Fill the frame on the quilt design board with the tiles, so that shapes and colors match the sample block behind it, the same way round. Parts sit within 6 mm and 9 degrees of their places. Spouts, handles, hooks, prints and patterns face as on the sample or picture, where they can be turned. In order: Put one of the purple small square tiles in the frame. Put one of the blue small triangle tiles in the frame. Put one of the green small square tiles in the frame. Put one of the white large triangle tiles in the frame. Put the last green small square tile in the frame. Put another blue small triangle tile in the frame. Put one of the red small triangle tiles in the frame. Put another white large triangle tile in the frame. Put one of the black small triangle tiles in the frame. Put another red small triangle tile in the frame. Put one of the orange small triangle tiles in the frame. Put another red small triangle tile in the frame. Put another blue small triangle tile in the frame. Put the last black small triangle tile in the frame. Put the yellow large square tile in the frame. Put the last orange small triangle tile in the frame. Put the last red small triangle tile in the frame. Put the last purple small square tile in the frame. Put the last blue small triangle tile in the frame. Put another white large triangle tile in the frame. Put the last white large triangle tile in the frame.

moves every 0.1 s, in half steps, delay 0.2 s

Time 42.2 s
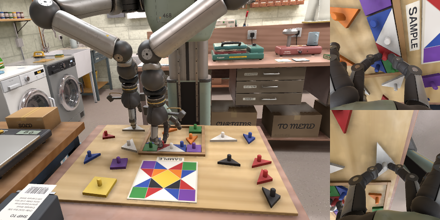C521 R461600478499599511497489599010t500485645i523602629m500513647r477599633e400491469 L493602435507599509452511413011t500515644i523405635m500486647r477405635e547486427

R502476502500500498500i500495504r500501499 L502492502t500508501i500495497r500495496
R502462500m500496498r500501499 L502486502t500505501i500495497r500494495
R504456500500504500500t500503499r500501499 L502478502t500501500i500496497r500495496
R514464491500520500500i500497502m500497499 L504470500t500499500i500498498m500499500
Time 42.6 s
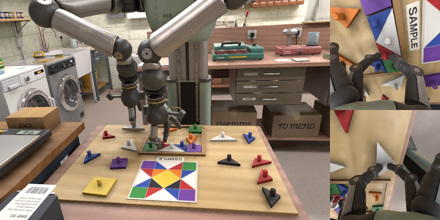C521 R461597478500599511496489599009t500485645i523599632m500512647r477597634e398488470 L493601435507599509452511413022t500521645i523401632m500482647r477402633e548485427

R523478481500538500500e510484490 L508466498i500498498
R533490471500562500500e513492485 L526472489500498500500r500499499
R540496460500582500500 L547482478500496500500
R546500454500592500500 L575492463500492500500e563480482
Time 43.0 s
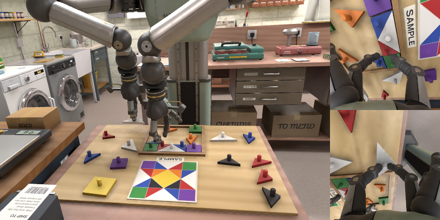C521 R464591475502599510516490598009t500485645i523596634m500512647r477596635e400484468 L494595434507599509452511413023t500522645i523398630m500481647r477398630e551480426

R550500454502596500500 L596498452500490500500
R550498454500596500500 L608498446500490500500
R548500456500594500500 L614498444500490502500
R542502460500586500500e527516481 L614498444500488502500
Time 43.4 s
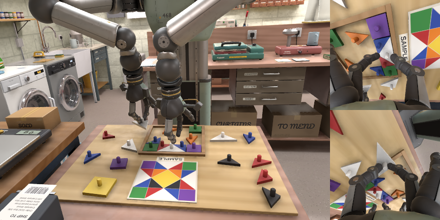C521 R473591466508599508569489571009t500485645i523595635m500512647r477595635e403487466 L508594427507599509457511410023t500521645i523398629m500481647r477397629e562477423

R535504469500572500500e527510481 L610500444500488500500
R523504479498550500500 L598506448498490500500
R512504490500526500500 L582510459498492500500e568518509
R504502498500510500500 L555508474500494498500
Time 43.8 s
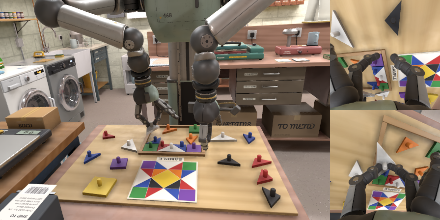C521 R483592456510599502599489512009t500485645i523595635m500512647r477595635e409491461 L535594413505599510465511407023t500521645i523398629m500481647r477397629e588475422

L530506489
L510502496
hold
hold
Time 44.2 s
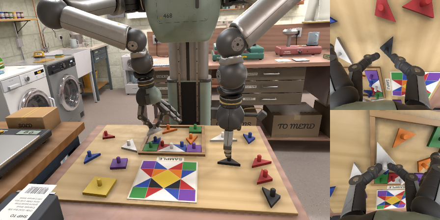C521 R484592455510599501599490504009t500485645i523595635m500512647r477595635e410491461 L545596408505599510469511406023t500521645i523398629m500481647r477397629e595477423

hold
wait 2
L498498502
hold
hold
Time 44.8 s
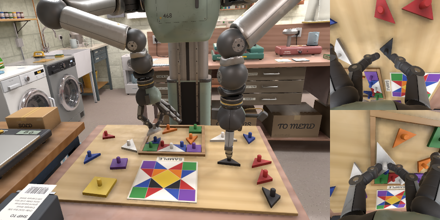C521 R484592455511599501599489505009t500485645i523595635m500512647r477595635e409491461 L545596408505599510469511406023t500521645i523398629m500481647r477397629e595477423

hold
R498510498500502500500 L500504502
R494522496 L500510502500498500500
R494526500 L500516502
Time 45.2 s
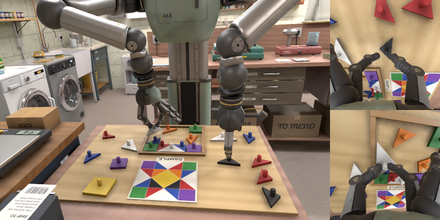C521 R483593455511599501599489504009t500485645i523595635m500512647r477595635e409492461 L545596408505599510469511406023t500521645i523398629m500481647r477397629e594477423

R498524502 L500518502
R500522502 L500516502
R500518502 L500514502
R498512498 L502508502
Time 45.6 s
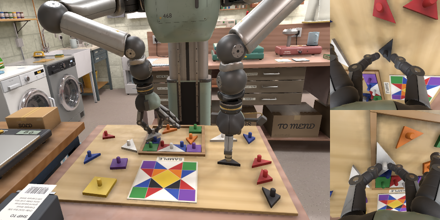C521 R483599455511599501599489504009t500485645i523595635m500512647r477595635e410496461 L545600408505599510469511405023t500521645i523398629m500481647r477397629e594480423

R498508494 L502504502
hold
hold
hold
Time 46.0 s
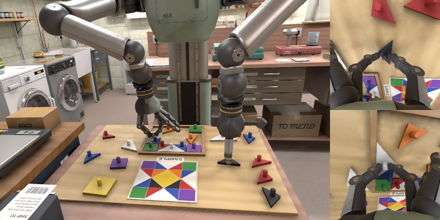C521 R482601454511599501599489504009t500486645i523595635m500512647r477595635e410497462 L545602408505599510469511405023t500521645i523398629m500481647r477397629e593481423

hold
Rt500502499m500497499r500502498 L500500502500500502500t500498500m500502500
Rt500501500m500499500r500501499 Lt500495500m500505500
Rt500499500m500501500r500501500 L500498502500500502500t500495500m500505500
Lt500495500m500506500
Rt500498500m500501500 Lt500495500m500506500
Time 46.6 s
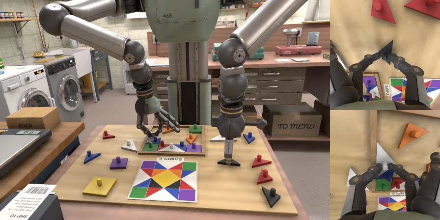C521 R482601454511599501599489504010t500486645i523595635m500513647r477594637e410497462 L545602408504599511469511406016t500518645i523398629m500484647r477397629e594481423

Rt500498500m500501500r500501500 L500496502t500495500m500506500
R500498502t500496500m500503500r500498502 L500486502t500497500m500501500
R500492502t500492500i500502498m500506499r500502498 L500474502500500498500t500498499i500502501m500504498r500502502
R500484502i500505497m500505499r500505496 L500464504i500504503r500504504
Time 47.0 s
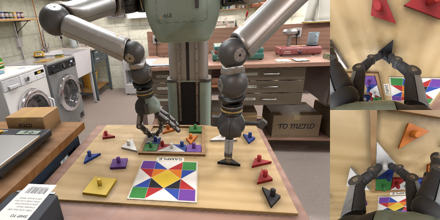C521 R482601454511599501599489504013t500484645i523595635m500515647r477595635e410497462 L545601408504599510469511406009t500515646i523398629m500488648r477397629e594481423

R498478502t500496500i500506496r500507494 L496458506500496498500t500497499i500504504m500507498r500506505
R498470502t500499500i500505496m500501500r500506495 L486464511500480500500t500496499i500502502m500506498r500504503
R494466504t500501500 L475478519500464500500i500504503
R474472507500494500500i500501499r500503497 L459490530500442500500i500501501r500502501
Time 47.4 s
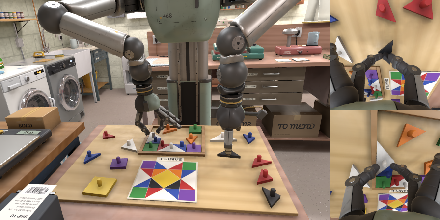C521 R482596454511599501599489504024t500478645i523602630m500519646r477600632e409494462 L544593409504599511475511404009t500515645i523400632m500488647r477403634e596477424

R446482510500488500500i500504497r500502498e457474532 L448496540500424500500e488524498
R413492515500482500500e432474559 L438498546500412500500e486528497
R385498523500478500500i500502498r500503497e417476585 L436498549500410500500e486532497
R371500527500474500500r500503497e412478604 L436498549500408500500e484536499
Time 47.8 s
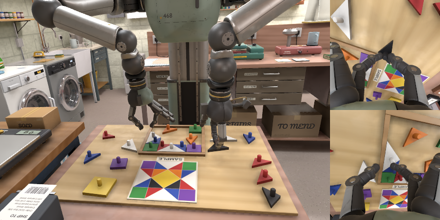C521 R471592455510599502599490512023t500479645i523602630m500519646r477601631e399489469 L533592416498599510527510404008t500515645i523402634m500488647r477405635e595481423

R369502525498472500500e424480609 L436498547500408500500e474532497
R383506523498474500500 L438498548502406502500
R403508518500478500500 L438500546502406502500
R438508512500486502500 L440500546500410500500
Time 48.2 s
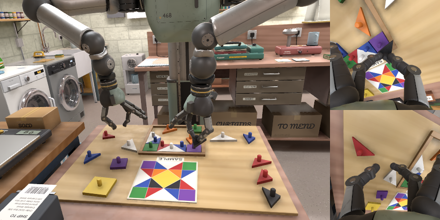C521 R444593461511599503595489531023t500479645i523603629m500519646r477601631e382485492 L518592426493600506582509443008t500515645i523402633m500488647r477405635e590488423

R468508507500492502500 L438500546500408500500
R488504502 L438500546500408502500e436530502
L442500546500410502500e428522505
L448502542500418500500e422502503
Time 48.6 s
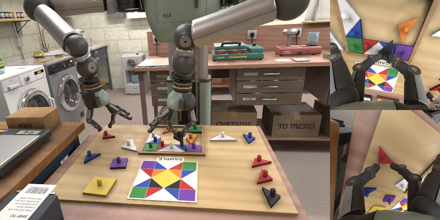C521 R435595462510599504592489537023t500479645i523603629m500519646r477601631e379485500 L505592435491600499599509507008t500515645i523402633m500488647r477405635e578496423

L455504536500432500500e428504507
L471504523500454500500e456506506
L486504513500476502500
L498502506500490502500
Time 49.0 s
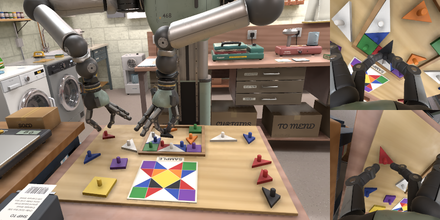C521 R435595462510599504592489537023t500479645i523603629m500519646r477601631e379484499 L494593442493600494584509553008t500515645i523402633m500488647r477405635e564497424

hold
hold
hold
hold
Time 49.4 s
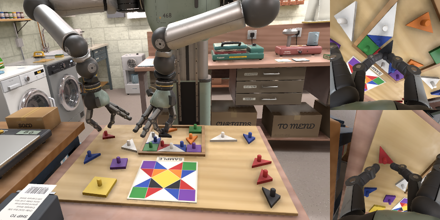C521 R435595462510599504592489537023t500479645i523603629m500519646r477601631e379485499 L494594443492600494581510557008t500515645i523402633m500488647r477405635e564498425

hold
hold
L504498500
hold
hold
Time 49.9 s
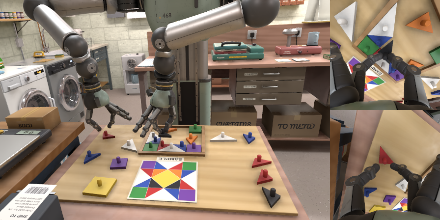C521 R435595462510599504592489537023t500479645i523603629m500519646r477601631e379485499 L494594443492600494582510557008t500515645i523402633m500488647r477405635e564498425

hold
R504504502 L504510502
R506510504 L504520502
R504514504 L504526502
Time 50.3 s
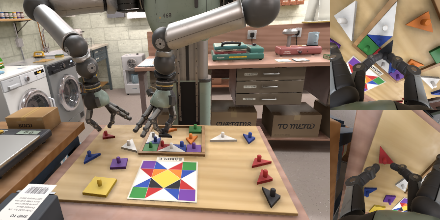C521 R435595462510599504592489537023t500479645i523603629m500519646r477601631e379485499 L494594443492599494582510557008t500515645i523402633m500488647r477405635e564498425

R502516502 L502526502
R502516502 L502522502
R502514502 L502516502
R502508502 L500512500
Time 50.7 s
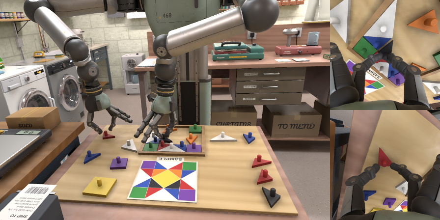C521 R435599462510599504592489537023t500479645i523603629m500519646r477601631e380486498 L494600443493600494582510557008t500515645i523402633m500488647r477405635e564501425

R502504502 L498510498
hold
hold
hold
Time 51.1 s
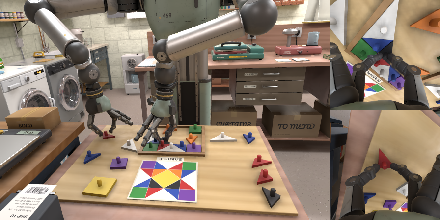C521 R435600462510599504592489537023t500479645i523603629m500519646r477601631e380487498 L494602442493600494582510557008t500515645i523402633m500489647r477405635e564503426

R502498500502500500500t500503500m500497500r500502498 Lt500498499m500502499
Rt500505500m500496500 Lt500499500m500501500
Rt500505500m500495500 Lt500501500m500499500
Rt500505500m500495500 Lt500501500
R502498502500500502500t500505500m500495500 Lt500502500m500499500
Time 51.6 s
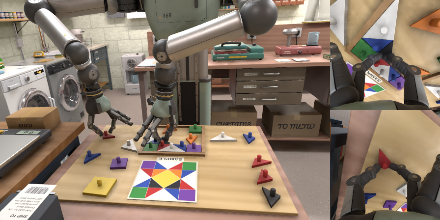C521 R435600462510599505592489537016t500483645i523603629m500516646r477600632e380487497 L494602442492600494582510557010t500515646i523402633m500488647r477405635e564503426

R502496502t500505500m500495500 Lm500499500
R502486502t500501500m500498500 L502496502t500506500m500495500
R502476502498500498500t500502499i500498502m500497498r500502498 L502492502t500507499i500498498m500494499r500496497
R502464502i500496504m500496498r500500499 L502484502t500504499i500497497r500495496
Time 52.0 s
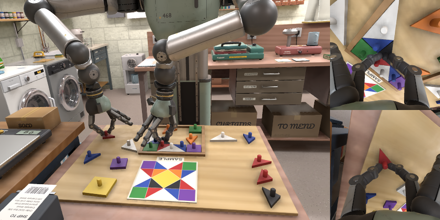C521 R435600462509599505592489537010t500486645i523603629m500513647r477600632e381487497 L494602442492600494582510557012t500517646i523402633m500487647r477405635e564503426

R508456504500496500500t500504499i500495504m500495499r500499500e498480502 L502478502i500497497r500494496
R526464503500488500500i500497502e507480480 L504470500i500496496r500496497
R548478502500480500500e518490457 L508466496500498500500i500496496
R578490501500466500500 L523472483500494500500i500497498r500499499
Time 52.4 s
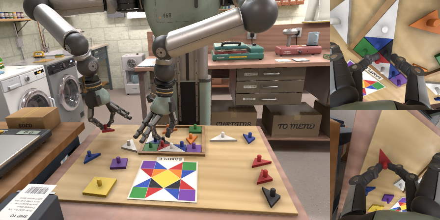C521 R436592463510599504591489539009t500486645i523598633m500513647r477596635e379484499 L494599442492600494582510557022t500521645i523402633m500481646r477399630e564502426

R602496502500454500500 L543482468500492500500
R614498506500450502500 L570492447500488500500i500496496
R616498505500448500500 L591496432500484500500i500497497e592482494
R618500507500446500500e596510392 L603498422500480500500e602480500
